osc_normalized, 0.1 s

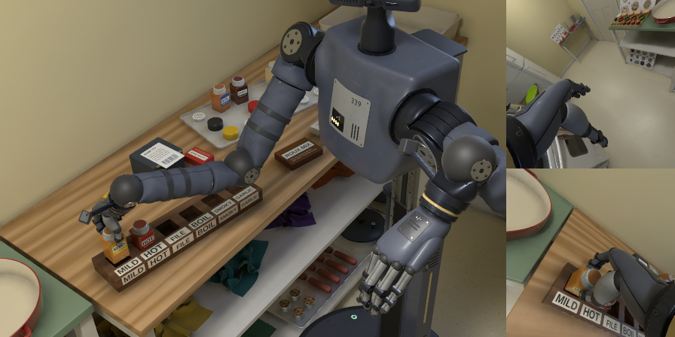R 615 -296 121, 0 0 -100, 19 -98 0, 42, tips 15 17 124, 24 74 125, 7 74 125, -10 43 56, -22 42 51. L 374 440 463, 0 0 -100, -100 0 0, 96, tips 15 12 123, 21 -106 124, 4 -106 125, -13 -107 122, -28 -104 102. Base. Camera 883 955 1238, -38 -70 -61, -85 52 -6

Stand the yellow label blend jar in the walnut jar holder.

[-0.006, -0.004, -0.013, 0.000, 0.000, 0.000, 0.44, 0.000, 0.000, 0.000, 0.000, 0.000, 0.000, 0.000, 0.000, 0.000, 0.000, 0.000, 0.000, 0.000, 0.000, 0.000, 0.000, 0.000, 0.000, 0.000, 0.000, 0.000, -1.00, 0.000, 0.000, 0.000, 0.000, 0.000, 0.000, 0.000, 0.000, 0.000, 0.000, 0.000, 0.000, 0.000, 0.000, 0.000, 0.000, 0.000, 0.000]
